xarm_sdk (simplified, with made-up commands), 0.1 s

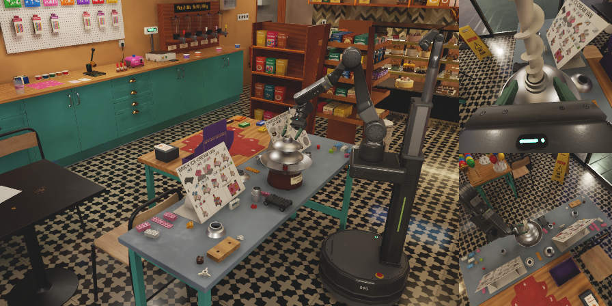R 523 153 293, 28 77 -58, 94 -34 -1, 74. Base. Camera 262 2199 1093, 26 -87 -41, -96 -29 0
arm.set_servo_cartesian([522.9, 153.3, 292.9, -179.4, -54.7, 69.5])
arm.set_gripper_position(574)
base.move(0.0, 0.0, 0.0)

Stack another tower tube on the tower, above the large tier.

arm.set_servo_cartesian([508.1, 112.4, 311.2, -179.4, -54.7, 69.6])
arm.set_gripper_position(543)
base.move(0.0, 0.1, 0.0)
